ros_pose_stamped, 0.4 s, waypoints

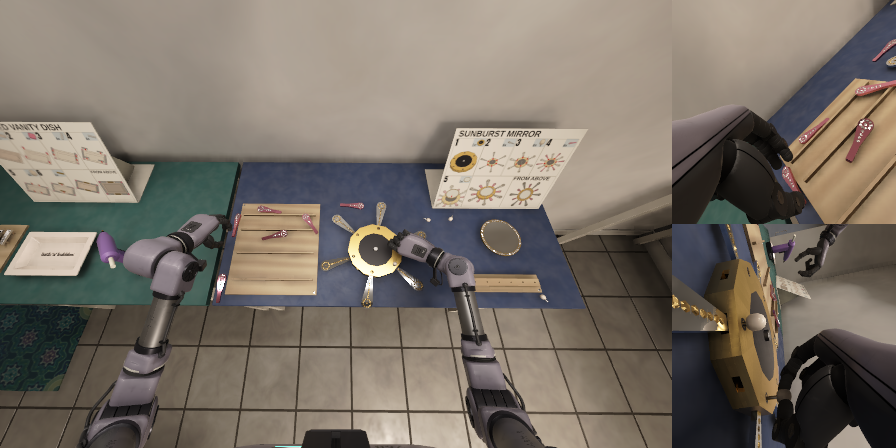R 500 -218 31, 72 19 -67, 6 94 33, 0, tips 14 35 107, 22 55 108, 5 45 63, -12 43 56, -28 40 51. L 472 351 135, 14 -3 -99, -96 26 -14, 34, tips 15 -22 125, 23 -72 125, 5 -71 125, -11 -40 66, -27 -38 59. Base. Head 0 66. Camera 220 0 786, 41 0 -91, 0 -100 0
right_pose: {position: {x: 0.4999, y: -0.2185, z: 0.0310}, orientation: {x: 0.093, y: 0.909, z: 0.143, w: 0.380}}
right_gripper: {position: 0.0000}
right_thumb: {thumb_x: 0.0141, thumb_y: 0.0350, thumb_z: 0.1071}
right_index: {index_x: 0.0216, index_y: 0.0553, index_z: 0.1085}
right_middle: {middle_x: 0.0050, middle_y: 0.0448, middle_z: 0.0628}
right_ring: {ring_x: -0.0118, ring_y: 0.0431, ring_z: 0.0556}
right_little: {little_x: -0.0278, little_y: 0.0404, little_z: 0.0507}
left_pose: {position: {x: 0.4717, y: 0.3509, z: 0.1345}, orientation: {x: -0.607, y: 0.792, z: -0.056, w: 0.045}}
left_gripper: {position: 0.0345}
left_thumb: {thumb_x: 0.0150, thumb_y: -0.0222, thumb_z: 0.1246}
left_index: {index_x: 0.0227, index_y: -0.0718, index_z: 0.1255}
left_middle: {middle_x: 0.0050, middle_y: -0.0715, middle_z: 0.1252}
left_ring: {ring_x: -0.0113, ring_y: -0.0397, ring_z: 0.0658}
left_little: {little_x: -0.0271, little_y: -0.0377, little_z: 0.0590}
base: {forward: 0.0000, left: 0.0000, turn_left: 0.000}
head: {pan: 0.001, tilt: 1.150}

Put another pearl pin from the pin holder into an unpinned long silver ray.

right_pose: {position: {x: 0.4981, y: -0.2182, z: 0.0287}, orientation: {x: 0.093, y: 0.909, z: 0.143, w: 0.379}}
right_thumb: {thumb_x: 0.0206, thumb_y: 0.0567, thumb_z: 0.0963}
right_index: {index_x: 0.0206, index_y: 0.0346, index_z: 0.0929}
right_middle: {middle_x: 0.0050, middle_y: 0.0448, middle_z: 0.0627}
right_ring: {ring_x: -0.0117, ring_y: 0.0432, ring_z: 0.0555}
right_little: {little_x: -0.0276, little_y: 0.0405, little_z: 0.0507}
left_pose: {position: {x: 0.4716, y: 0.3509, z: 0.1345}, orientation: {x: -0.607, y: 0.792, z: -0.056, w: 0.045}}
left_thumb: {thumb_x: 0.0151, thumb_y: -0.0217, thumb_z: 0.1247}
left_index: {index_x: 0.0231, index_y: -0.0718, index_z: 0.1255}
left_middle: {middle_x: 0.0050, middle_y: -0.0715, middle_z: 0.1251}
left_ring: {ring_x: -0.0114, ring_y: -0.0397, ring_z: 0.0658}
left_little: {little_x: -0.0274, little_y: -0.0380, little_z: 0.0584}
